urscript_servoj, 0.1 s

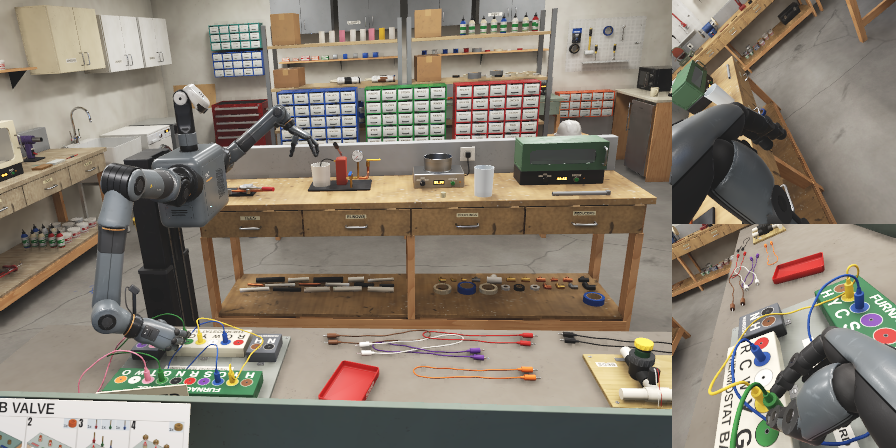R joints -15 116 -87 105 56 68 79, 171 -519 92, 18 78 -60, 90 -37 -21, 2, tips 17 33 124, 24 58 125, 6 45 63, -14 43 57. L joints -30 64 65 106 86 -92 -12, 332 635 359, 0 0 -100, -100 0 0, 96, tips 17 13 122, 29 -106 123, 6 -107 125, -18 -107 121. Torso joints 757. Base. Camera 806 -1758 868, -13 93 -33, 99 12 -5
servoj([-0.2571, 2.0161, -1.5117, 1.8318, 0.9858, 1.1855, 1.3872]) # right
rq_move(251) # right
set_thumb([0.017, 0.033, 0.124]) # right
set_index([0.024, 0.058, 0.125]) # right
set_middle([0.006, 0.045, 0.063]) # right
set_ring([-0.014, 0.043, 0.057]) # right
servoj([-0.5246, 1.1242, 1.1398, 1.8560, 1.5055, -1.5980, -0.2170]) # left
rq_move(0) # left
set_thumb([0.017, 0.013, 0.122]) # left
set_index([0.029, -0.106, 0.123]) # left
set_middle([0.006, -0.107, 0.125]) # left
set_ring([-0.018, -0.107, 0.121]) # left
set_torso([0.757])
set_base([0.000, 0.000, 0.0000])

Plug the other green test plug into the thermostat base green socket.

servoj([-0.2572, 2.0178, -1.5119, 1.8341, 0.9858, 1.1852, 1.3860]) # right
rq_move(255) # right
set_thumb([0.020, 0.043, 0.121]) # right
set_index([0.023, 0.048, 0.122]) # right
set_ring([-0.013, 0.043, 0.057]) # right
servoj([-0.5244, 1.1245, 1.1391, 1.8542, 1.5055, -1.5976, -0.2182]) # left
set_base([0.000, 0.000, -0.0001])
